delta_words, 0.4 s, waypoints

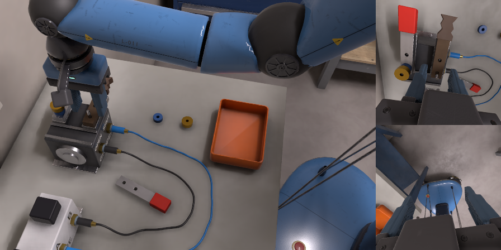R 176 525 814, 0 100 0, 61 0 79, 94. L -178 585 437, 1 100 0, 98 -1 -20, 40. Base. Camera 721, 1 83 56, 100 -2 0

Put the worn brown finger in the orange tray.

R left 1 L down 24 tipaway 0 B500500500
